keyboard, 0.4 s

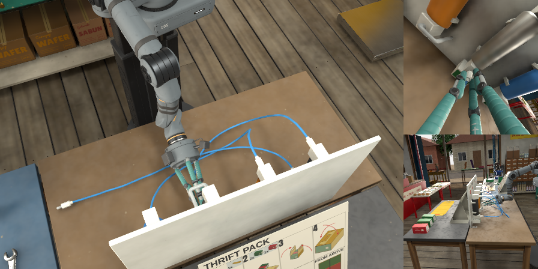R 10 1115 410, 37 25 -89, 10 -97 -23, 21. Base. Camera 1201, 1 86 51, 100 -1 0

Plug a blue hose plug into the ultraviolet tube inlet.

> d2 s5 k1 x21
